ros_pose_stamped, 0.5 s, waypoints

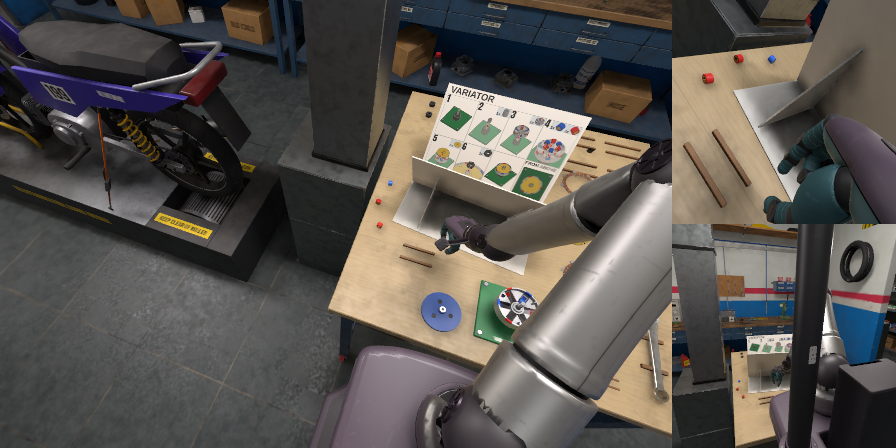R 518 40 113, -1 1 -100, 90 44 -1, 13, tips 15 27 124, 15 67 125, 6 43 74, -10 40 66, -21 39 60. Base. Camera 8 177 908, 50 18 -85, 34 -94 0
pose: {position: {x: 0.5178, y: 0.0400, z: 0.1135}, orientation: {x: -0.531, y: -0.847, z: -0.001, w: 0.008}}
gripper: {position: 0.0127}
thumb: {thumb_x: 0.0148, thumb_y: 0.0272, thumb_z: 0.1241}
index: {index_x: 0.0151, index_y: 0.0668, index_z: 0.1250}
middle: {middle_x: 0.0064, middle_y: 0.0430, middle_z: 0.0742}
ring: {ring_x: -0.0101, ring_y: 0.0401, ring_z: 0.0660}
little: {little_x: -0.0215, little_y: 0.0391, little_z: 0.0596}
base: {forward: 0.0000, left: 0.0000, turn_left: 0.000}

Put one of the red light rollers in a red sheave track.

pose: {position: {x: 0.5837, y: 0.2389, z: 0.0733}, orientation: {x: -0.746, y: -0.666, z: 0.001, w: -0.002}}
gripper: {position: 0.0128}
thumb: {thumb_x: 0.0150, thumb_y: 0.0272, thumb_z: 0.1241}
index: {index_x: 0.0149, index_y: 0.0665, index_z: 0.1249}
middle: {middle_x: 0.0064, middle_y: 0.0431, middle_z: 0.0744}
ring: {ring_x: -0.0102, ring_y: 0.0400, ring_z: 0.0661}
little: {little_x: -0.0213, little_y: 0.0391, little_z: 0.0593}
base: {forward: 0.0001, left: 0.0000, turn_left: 0.000}
